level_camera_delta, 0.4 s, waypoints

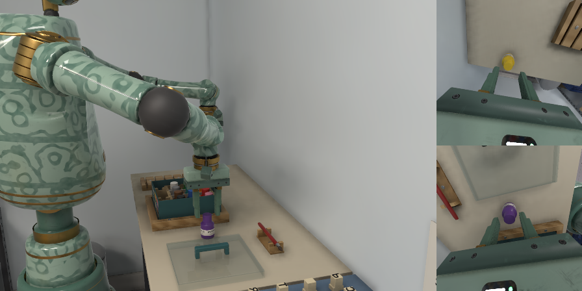R -36 428 1012, 0 100 0, -97 0 -26, 43. L -46 390 1601, -1 100 0, -97 -1 -25, 42. Base. Camera 1299, 0 24 97, 100 2 0

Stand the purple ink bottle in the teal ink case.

R500507500500500500500 L500500500 B500500500
